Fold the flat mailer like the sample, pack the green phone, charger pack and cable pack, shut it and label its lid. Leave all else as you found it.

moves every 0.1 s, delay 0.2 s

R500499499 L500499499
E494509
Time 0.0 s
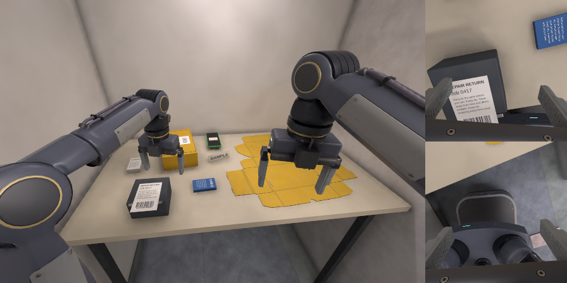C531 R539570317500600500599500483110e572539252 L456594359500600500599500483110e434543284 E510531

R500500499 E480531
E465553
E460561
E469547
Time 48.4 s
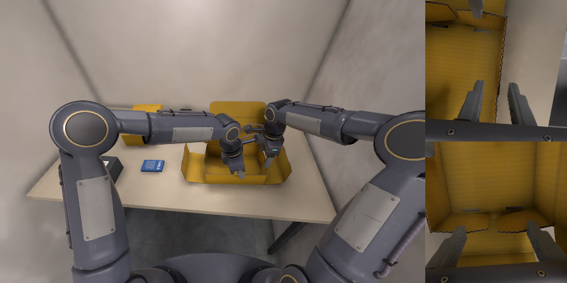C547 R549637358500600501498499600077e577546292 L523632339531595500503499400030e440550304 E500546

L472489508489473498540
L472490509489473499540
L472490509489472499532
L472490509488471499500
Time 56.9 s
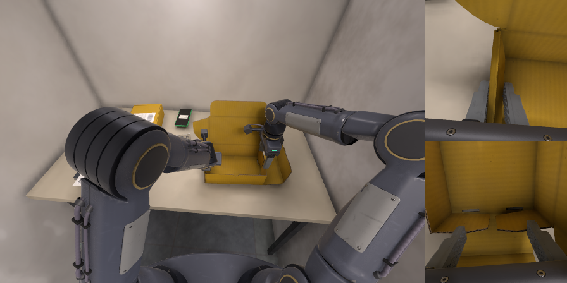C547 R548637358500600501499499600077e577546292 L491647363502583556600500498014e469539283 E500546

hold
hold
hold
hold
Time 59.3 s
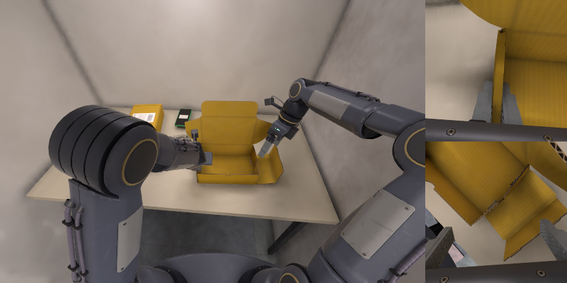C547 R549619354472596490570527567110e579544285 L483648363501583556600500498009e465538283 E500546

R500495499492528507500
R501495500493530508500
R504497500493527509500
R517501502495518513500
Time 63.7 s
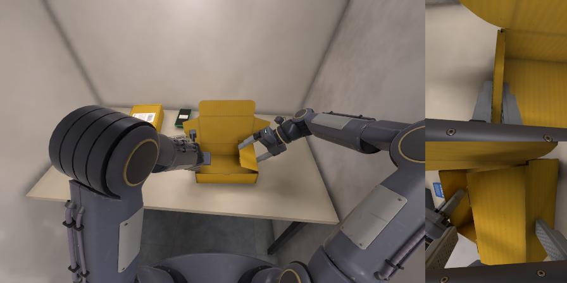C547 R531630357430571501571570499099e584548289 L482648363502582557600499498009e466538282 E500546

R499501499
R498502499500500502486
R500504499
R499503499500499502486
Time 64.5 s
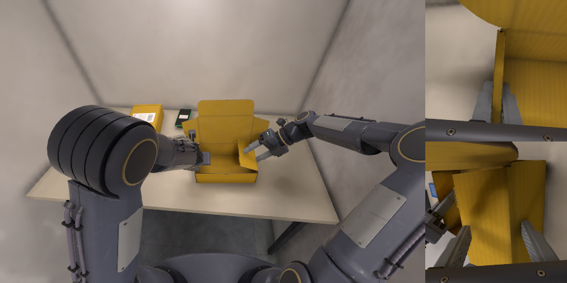C547 R534633357430572501572570499058e585549290 L481648363502582557600498499009e465538282 E500546

R499506499500500492500
R498505499500500489500
R499505499500500488500
R500505499500500487500
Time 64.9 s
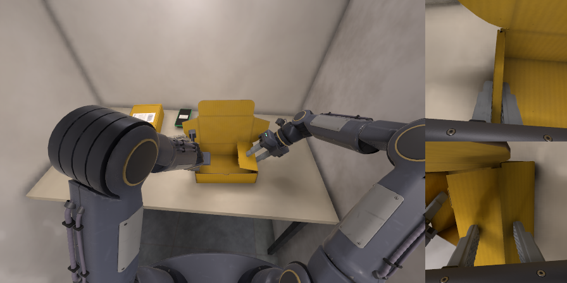C547 R536635357438579501579562499043e583548290 L481648363502582557600499499009e465538282 E500546

R499505498499500484500
R498504499499500483500
R498505499500500482500
R498508499500500482500
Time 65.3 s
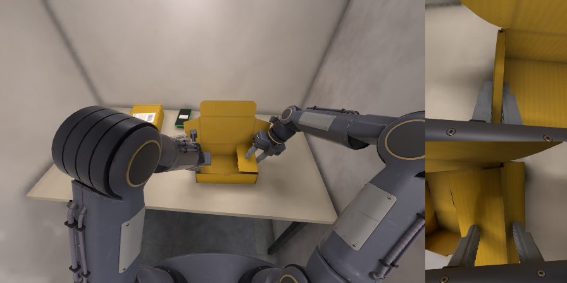C547 R536637356457590500590543499042e577545290 L482648363500582557600500499009e466539282 E500546

R498510499500500482500
R499511500501500482500
R499512500505500484500
R499513500511501486500
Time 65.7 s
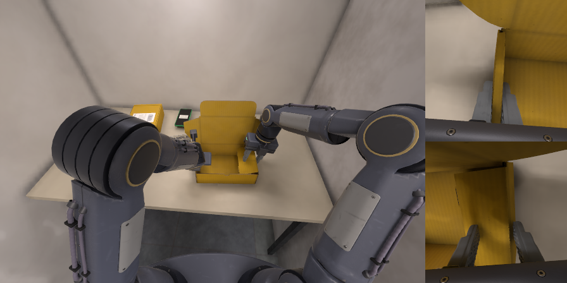C547 R535640357484599501599516499042e568543292 L482648363500582557600500499009e466539283 E500546

R500511501516501492497
R500509502518500498500
R501509503518500500500
R501507505518500499505
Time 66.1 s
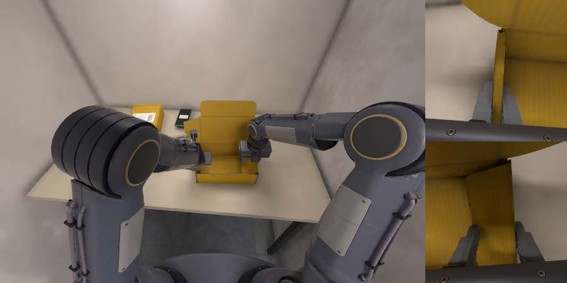C547 R535644357500598519600500499043e560540290 L482648363500583556600500499009e466539283 E500546

R501505507518500499500
R500504507516500500500
R500503507514500500500
R501500507512500500490
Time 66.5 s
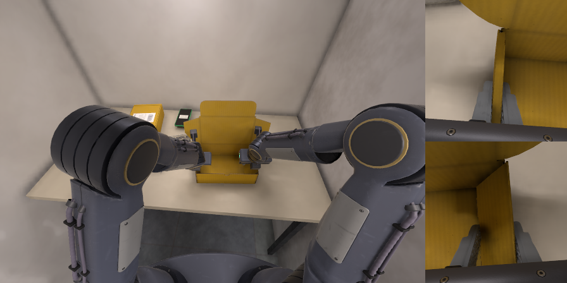C547 R536647360501590544600500499039e556537285 L482648363500583556600500499009e466539283 E500546

R504498504507500500500
R505498503503500500490
R507497502501501500490
R507496501500501499490
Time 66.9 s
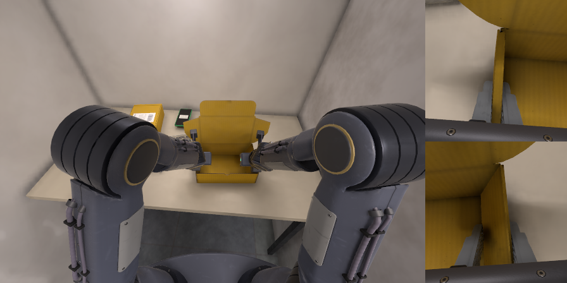C547 R537648362500583556600500499028e543536283 L482648363500583556600500500009e466539283 E500546

R505497500500501499490
R503498500501500499490
R502498500501500499490
R500498500500501500492
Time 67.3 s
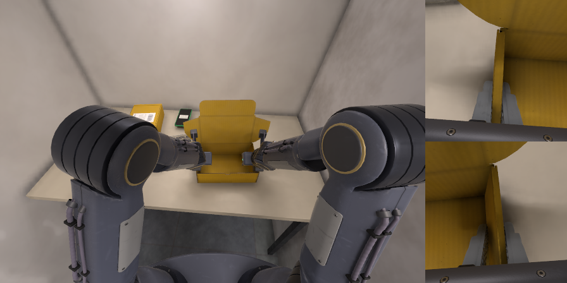C547 R539647362500583556600500499018e546536282 L482648363501583556600500499009e466539283 E500546

R500499500500501500492
R500499500501500500493
R499499500501500500493
R499499500500500500494
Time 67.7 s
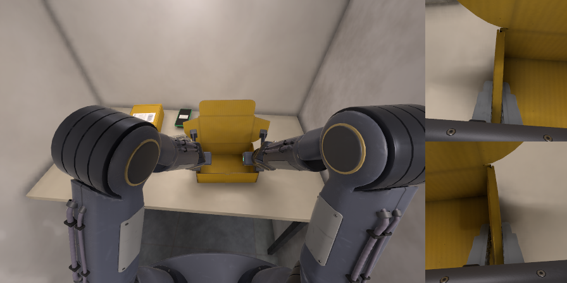C547 R539647362501583556600500499013e545536282 L482648363501583556600500499009e466539283 E500546

R499499500500500500494
hold
hold
hold
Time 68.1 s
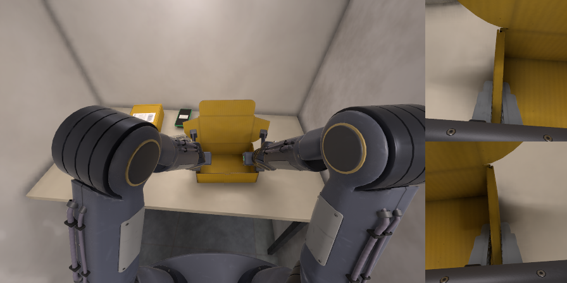C547 R539647362500583556600500499011e546536282 L482648363501583556600500499009e466539283 E500546

hold
hold
hold
hold
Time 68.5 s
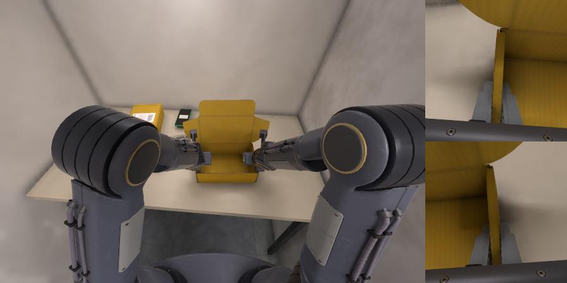C547 R539647362500583556600500499010e546536282 L482648363501583556600500499009e466539283 E500546

hold
hold
hold
hold
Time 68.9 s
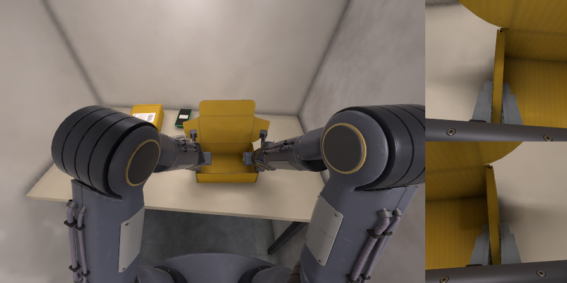C547 R539647362501583555600500499009e546536282 L482648363501583556600500499009e466539283 E500546

hold
hold
R497502505501499500500 L501505498499499500507
R496506508501497501500 L500508498499497500500
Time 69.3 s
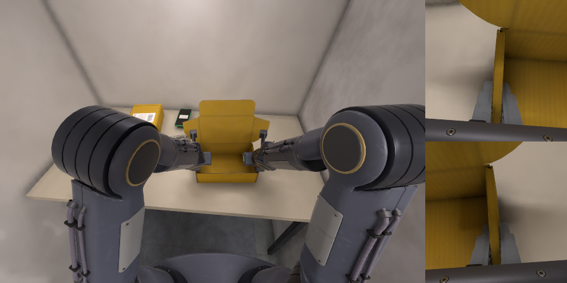C547 R539647362501583555600500499009e546536282 L482648363501583556600500499009e466539283 E500546

R496508507 L500511498
R497509504500499500500 L501515498
R497513503 L501517498499500500500
R498514502500500500507 L502513500
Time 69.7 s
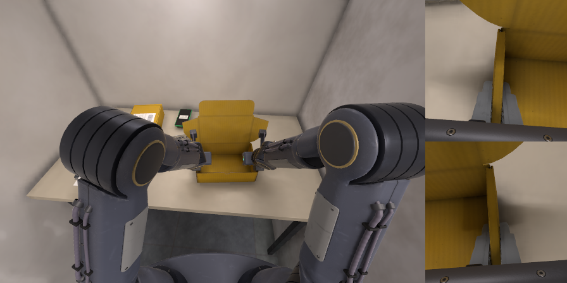C547 R539648364498583556600500502009e546537286 L481649364498583556600500503009e468539284 E500546

R498514501 L502512500
R498514501 L502512501501501501500
R498515501499500499500 L501512501502501502507
R498513502500500499500 L501512501
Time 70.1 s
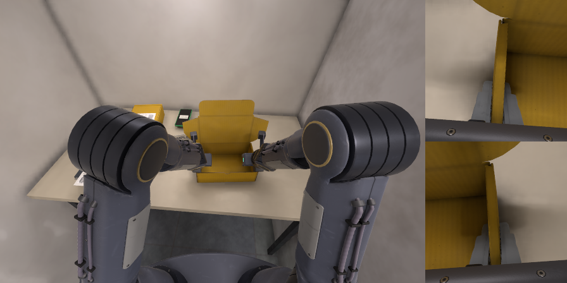C547 R539650365499582557600500503009e541538287 L481651363498584554600501503010e468540286 E500546

R498512502501500498500 L501513501502500503500
R498513502502500497500 L501513502502500504500
R498514502502500496500 L501514502503500504500
R499514502501501496500 L501514502503500505500
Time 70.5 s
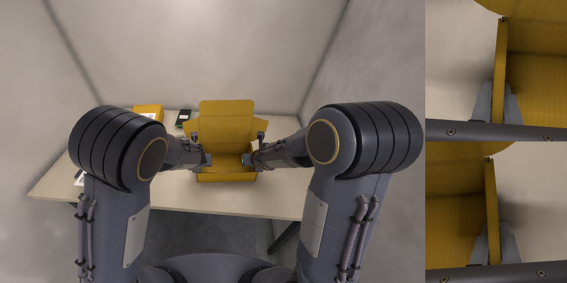C547 R539651365500584555600498503010e543538288 L481651363497584554600502503010e468540287 E500546

R499515502501501495500 L501515502503500506500
R499516502501501495500 L501516502503499506500
R499517502501502495507 Le538513497
R499517502501502495500 L500516501502498506507
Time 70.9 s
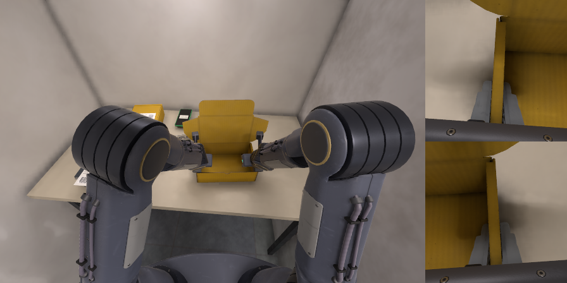C547 R539651365501583555600496504010e541538289 L481651364496584554600504501011e469541287 E500546

R499517502501502495500
hold
R498517502501503496507
hold
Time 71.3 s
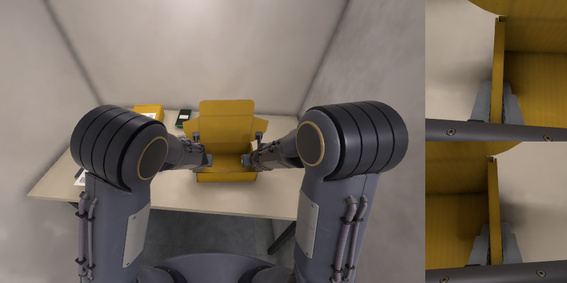C547 R539651365502583555600494505011e540538289 L481652364495584554600506501011e468541287 E500546

hold
hold
R498513503501503498519 L500512502503497503519
R497508504501502500500 L499507503503497501500
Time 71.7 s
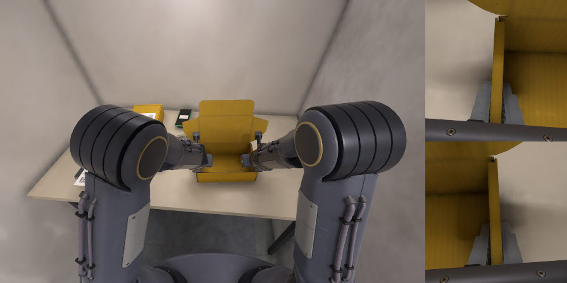C547 R539651365503583555600493505012e539538288 L481652364495584554600506500011e468541287 E500546

R496503505501502502500 L499502503503497499500
R496498506502502503500 L499497503504497498500
R498494505502501503500 L500493503503498498500
R499490502502501503500 L501490502503499497500
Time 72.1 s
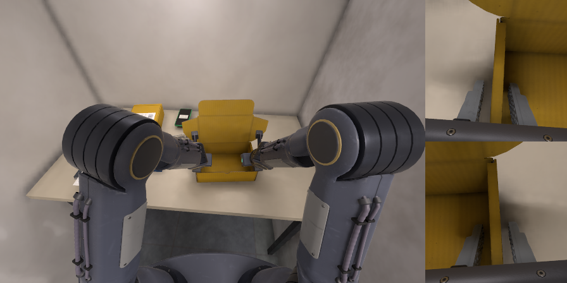C547 R538650365500584555600497505031e543538287 L481651363496584554600503503030e466540286 E500546

R500492500 L501492500
hold
R500499499
L500500500500500500500
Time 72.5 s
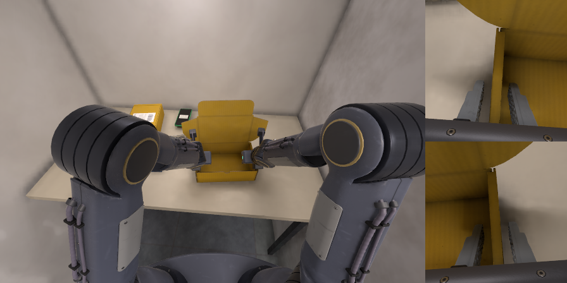C547 R538648365498583556600500504031e548537285 L481648363498583556600500504030e466539283 E500546

hold
L499500499
hold
hold
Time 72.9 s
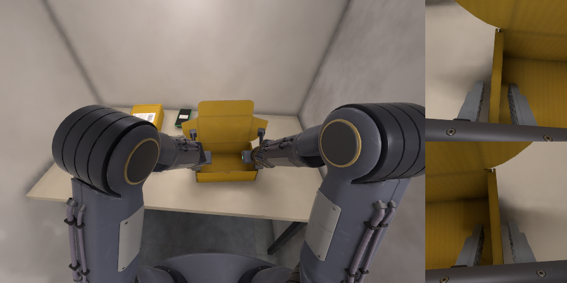C547 R538648365498583556600500504031e547537285 L481648363498583556600500504030e466539283 E500546

hold
R500500500 L499500499
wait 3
R500475499 L499476499
R502451498499499500505 L497454499500500500540
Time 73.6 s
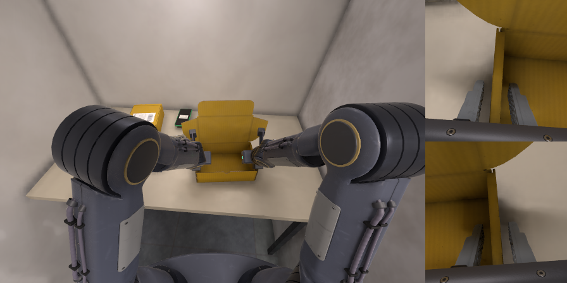C547 R538648365498583556600500504031e547537285 L481648363498583556600500504030e466539283 E500546

R508446492496494498500 L488452497499500500540
R513456488492488496500 L476464497496500500540
R518466484489482495500 L462477497494500499540
R521472479487477494500 L451487495493499499540
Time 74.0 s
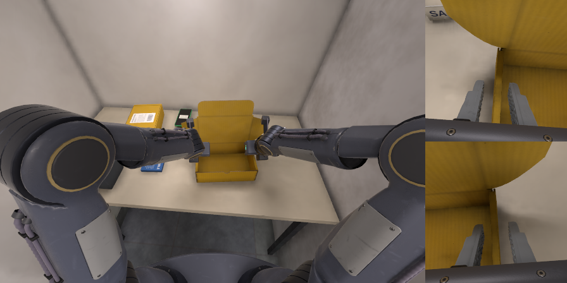C547 R540632364497584554600499507031e564535275 L478633363498583555600500504030e451534277 E500546

R524473476486474493500 L447490495493499500540
R526473477486474491500 L449491498493500500538
R528473477487474489500 L453492507492500500500
R528474477488475488500 L458494516492499500500
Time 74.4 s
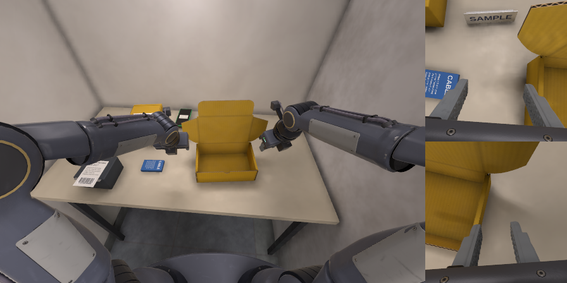C547 R549618356491593535592494539036e574535265 L459625361498588547600500505077e434533272 E500546

R519484485492484492500 L467497526492499500500
R507496495 L474498535493499500500
L479499544493499500500
L483500548493500500500
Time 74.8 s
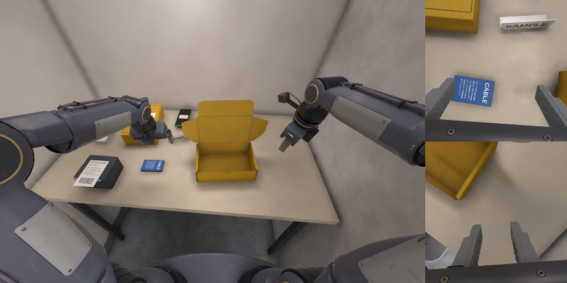C547 R559607348495598518573491568036e575535261 L441623368498593536600500506102e429536277 E500546

L484500548493500500500
L485499546494499500500
L490499534496499500500
L496499514
